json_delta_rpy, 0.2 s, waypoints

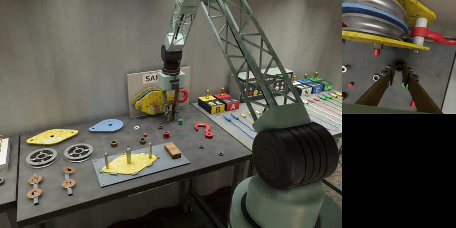R -39 -833 31, 0 0 -100, -100 0 0, 24. Camera 520 376 694, -38 -82 -44, -91 42 1

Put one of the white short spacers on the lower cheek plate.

{"arm": {"position": {"x": 0.0, "y": 0.0, "z": 2.0}, "rotation": {"roll": 0.1, "pitch": -0.1, "yaw": 0.7}, "grip": 0.06}}
